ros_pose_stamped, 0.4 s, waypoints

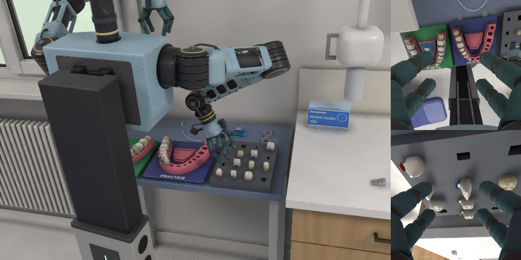R 304 -228 92, -1 -44 -90, 100 1 -1, 51, tips 18 -34 131, 19 34 131, -19 34 131, -19 -34 131. L 432 61 480, 0 0 -100, 0 -100 0, 50, tips 19 33 131, 19 -33 131, -19 -33 131, -19 33 131. Base. Camera -851 -679 913, 78 38 -50, 40 -91 -8
right_pose: {position: {x: 0.3041, y: -0.2279, z: 0.0919}, orientation: {x: 0.686, y: 0.692, z: -0.161, w: 0.156}}
right_gripper: {position: 0.0509}
right_thumb: {thumb_x: 0.0182, thumb_y: -0.0336, thumb_z: 0.1315}
right_index: {index_x: 0.0186, index_y: 0.0335, index_z: 0.1310}
right_middle: {middle_x: -0.0186, middle_y: 0.0337, middle_z: 0.1308}
right_ring: {ring_x: -0.0186, ring_y: -0.0338, ring_z: 0.1306}
left_pose: {position: {x: 0.4316, y: 0.0612, z: 0.4804}, orientation: {x: 1.000, y: 0.000, z: -0.001, w: 0.000}}
left_gripper: {position: 0.0497}
left_thumb: {thumb_x: 0.0186, thumb_y: 0.0332, thumb_z: 0.1307}
left_index: {index_x: 0.0186, index_y: -0.0327, index_z: 0.1309}
left_middle: {middle_x: -0.0186, middle_y: -0.0327, middle_z: 0.1309}
left_ring: {ring_x: -0.0186, ring_y: 0.0329, ring_z: 0.1309}
base: {forward: 0.0000, left: 0.0000, turn_left: 0.000}

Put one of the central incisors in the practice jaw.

right_pose: {position: {x: 0.3193, y: -0.2757, z: 0.0814}, orientation: {x: 0.641, y: 0.734, z: -0.148, w: 0.169}}
right_gripper: {position: 0.0513}
right_index: {index_x: 0.0186, index_y: 0.0343, index_z: 0.1309}
right_middle: {middle_x: -0.0186, middle_y: 0.0336, middle_z: 0.1307}
right_ring: {ring_x: -0.0186, ring_y: -0.0342, ring_z: 0.1306}
left_pose: {position: {x: 0.4315, y: 0.0605, z: 0.4804}, orientation: {x: 1.000, y: 0.000, z: -0.001, w: -0.001}}
left_gripper: {position: 0.0502}
left_thumb: {thumb_x: 0.0186, thumb_y: 0.0334, thumb_z: 0.1307}
left_index: {index_x: 0.0186, index_y: -0.0332, index_z: 0.1310}
left_middle: {middle_x: -0.0186, middle_y: -0.0332, middle_z: 0.1310}
left_ring: {ring_x: -0.0186, ring_y: 0.0333, ring_z: 0.1310}
base: {forward: -0.0001, left: 0.0000, turn_left: 0.000}
